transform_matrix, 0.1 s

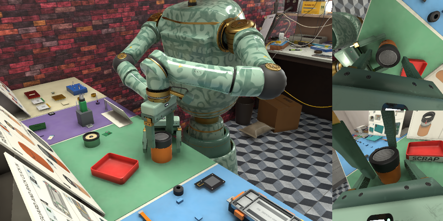R 497 286 33, 62 73 -28, 76 -65 0, 90. L 498 288 76, 0 0 -100, 95 31 0, 84. Base. Camera 902 844 478, -55 -72 -42, -78 62 -3
right matrix: 0.181 0.763 0.621 0.497 0.208 -0.647 0.734 0.286 0.961 -0.004 -0.275 0.033; gripper: 0.090
left matrix: -0.310 0.951 -0.002 0.498 0.951 0.310 0.005 0.288 0.005 0.000 -1.000 0.076; gripper: 0.084
base: 0.000 0.000 0.000

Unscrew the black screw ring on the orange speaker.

right matrix: 0.182 0.763 0.621 0.498 0.209 -0.647 0.733 0.287 0.961 -0.004 -0.277 0.032
left matrix: -0.310 0.951 -0.001 0.499 0.951 0.310 0.004 0.288 0.005 0.000 -1.000 0.075
